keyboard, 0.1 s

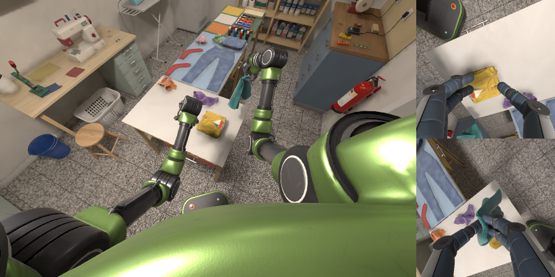R 223 532 652, 1 94 34, 55 27 -79, 0, tips 0 -13 144, 12 2 147, -12 5 146. L -96 686 474, 7 99 12, -62 -5 78, 41, tips 0 29 145, 12 -28 146, -12 -28 147. Base. Head -14 63. Camera 1771, 0 89 45, 100 -1 0

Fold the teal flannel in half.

R> d3 L> d2 x1 B 1 3 -0.1
